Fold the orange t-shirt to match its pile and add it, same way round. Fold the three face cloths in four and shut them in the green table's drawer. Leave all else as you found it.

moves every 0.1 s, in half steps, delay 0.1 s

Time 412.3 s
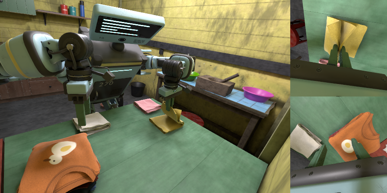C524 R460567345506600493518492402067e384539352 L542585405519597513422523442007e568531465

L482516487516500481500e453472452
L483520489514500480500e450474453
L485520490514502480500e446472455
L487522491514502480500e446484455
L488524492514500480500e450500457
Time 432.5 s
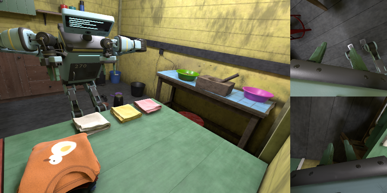C524 R382577442515598487593481469029e297534445 L444578509515599493401515500062e495524562

R556522504491518487500 L532498494497520489503
R555524503491516487500 L533496492495520488500
R555524501491516487500 L535496493496518487500e505492516
R555524499491518487500 L534498495497518487500e508492520
R555526499493518487500 L534498495497520489500
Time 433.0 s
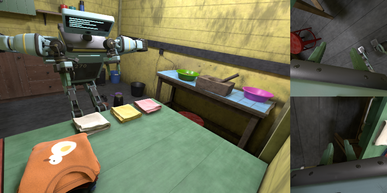C524 R398583443524594475584467457029e308533441 L454577507524596486405526518065e497524566

R554526496493516487500 L532498494497520489500
R554526496493514487500 L532496494497520489500
R552526495495512488500 L532496494497520489500
R553526493495510488500 L534498495497520489500
R552526491495508488500e543508495 L534498495497520487500
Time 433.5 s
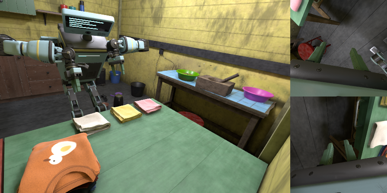C524 R413590442530589466573455448029e321535438 L463576506530593478414536535065e500524572

R553526489497508489500e543506495 L534498495497520487503
R554526487497508489500 L533496492495520488500
R552528486495508488500 L535498493495520488500
R553528484495510488500 L534498495497520489500
R553530484497510489500 L534498495497520489500e506498528
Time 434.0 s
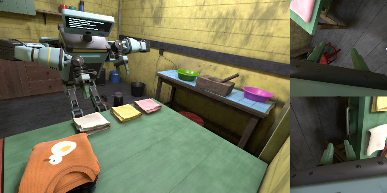C524 R429599438537583459562445444029e336540437 L473576504535588468428548551068e503526581

R552528482497508489500 L532498494497520489500e506498528
R550528481495508488500 L532496494497520489500
R546528481497508489500 L531498496497518489500
R540524482496506491500 L527498496496516491500
R531518487497504492500 L520498497496512494500
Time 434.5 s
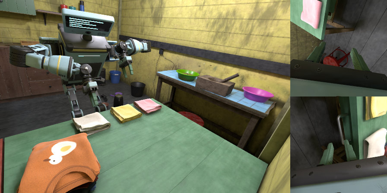C524 R441606433540579453553438442029e345545438 L481575503537583459442555560068e505527587

R521512490498504495500 L514498498498508495500
R509506496 L505500498
L503500499
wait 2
R500500500
R501504498498500499500
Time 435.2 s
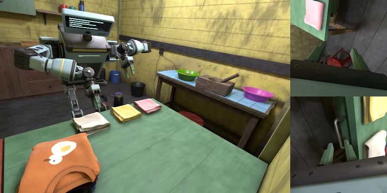C524 R445608431542577451550436442029e349548438 L484575502537582456447557562068e506528590

R502508496
R502510496497500496500
R504510497
R502510496496500498500
R503510495496500498500
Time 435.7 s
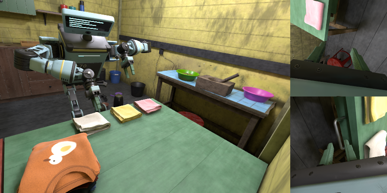C524 R445610431543575450549434443029e349549438 L484575502537582456447557562068e506528590

R503510495497500496500
R503508495
R503510495496500498500
R504510497496500498500
R502510496497500496500
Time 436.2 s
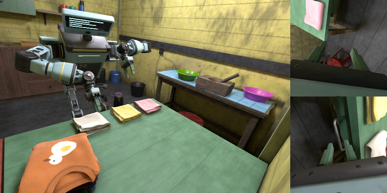C524 R446613429545573448547431445029e349552438 L484575502537582456447558562068e506528590

R503508495
R503510495496500498500
R505510496496500498500
R505510496497500496500
R503508495497500496500
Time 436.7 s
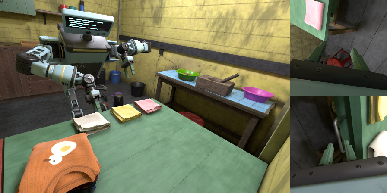C524 R447616428546570446546429447029e350554439 L484575502537582456447557562068e506528590

R503508495496500498500e502502501
R504508493496500498500e508498502
R505508494497500496500e504504502
R503508495
R503508495496500498500
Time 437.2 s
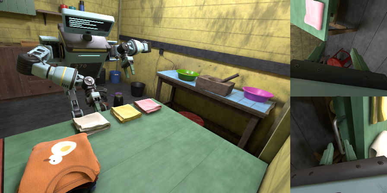C524 R448618426549567444544426449029e350556439 L484575502537582456447558562068e506528590

R503510495496500498500
R503510495497500496500
R504508493497500496500
R504508493
R505508494498500499500
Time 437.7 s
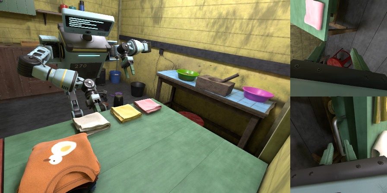C524 R449620425550565442542424451029e351558439 L484575502537582456447557562068e506528590

R505508494
R504510493
R504508493
R505508496
R507506495
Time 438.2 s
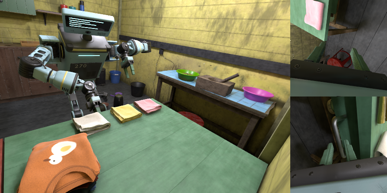C524 R450623423550564442542423451029e352559440 L484575502537582456447557562068e506528590

R505508494
R505508494
R505508494
R505506494
R505506494
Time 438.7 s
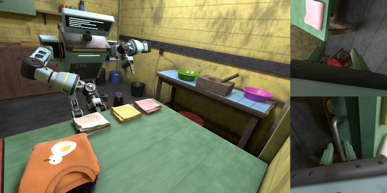C524 R452625421550564442542423451029e353561441 L484575502537582456447558562068e506528590

R505508494
R505508494
R505506494
R508506493
R508506493
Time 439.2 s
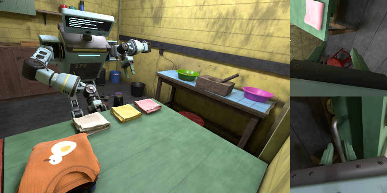C524 R453627419550564442542423452029e354562441 L484575502537582456447557562068e506528590

R505506494
R504506493500502500500
R505506494
R505504496
R504502497
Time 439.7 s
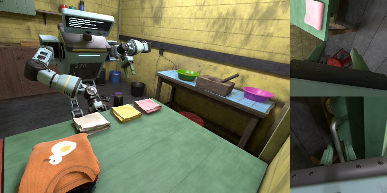C524 R455628418550564442542423451029e356563442 L484575502537582456447557562068e506528590

hold
hold
hold
R500502500500500500471
hold
R500500500
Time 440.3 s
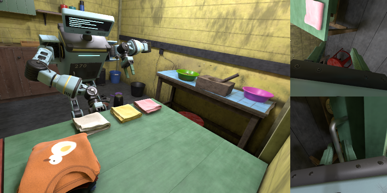C524 R455629417550564442542423451025e357563442 L484575502537582456447558562068e506528590

hold
hold
hold
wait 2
R499500502
R495500504
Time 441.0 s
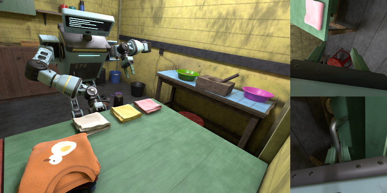C524 R455629417550564442543423452012e357563442 L484575502537582456447557562068e506528590

R494500508
R490500511
R487500516
R483500520
R478500525
